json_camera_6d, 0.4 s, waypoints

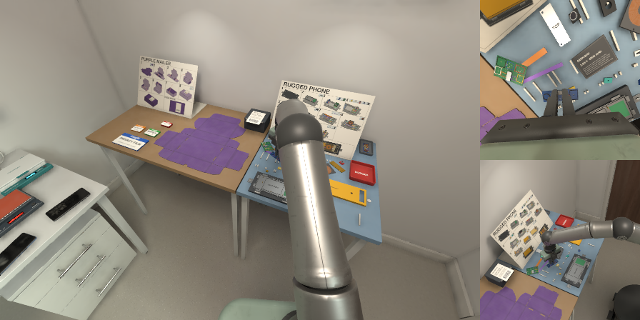R 176 -27 922, 0 71 71, 62 55 -56, 8. Base. Camera 691, 0 -71 -70
{"arm": {"position": [0.176, -0.027, 0.922], "rotation": [0.784, -0.440, 0.438, 0.621, 0.553, -0.555], "gripper": 0.008}, "base": [0.000, 0.000, 0.000]}

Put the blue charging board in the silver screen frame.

{"arm": {"position": [0.144, 0.002, 0.890], "rotation": [0.180, -0.697, 0.695, 0.984, 0.129, -0.126], "gripper": 0.005}, "base": [0.000, 0.000, 0.000]}
